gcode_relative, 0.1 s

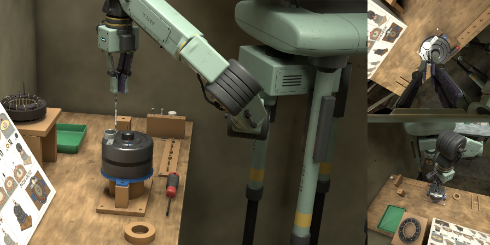R 589 -5 305, -1 -1 -100, -95 -33 1, 8. Base. Camera 954 1372 768, -34 -87 -36, -94 34 6

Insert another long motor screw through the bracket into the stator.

G91 G1 X4.2 Y5.2 Z-8.9 A-0.1 B0.0 C-0.7 S0.2
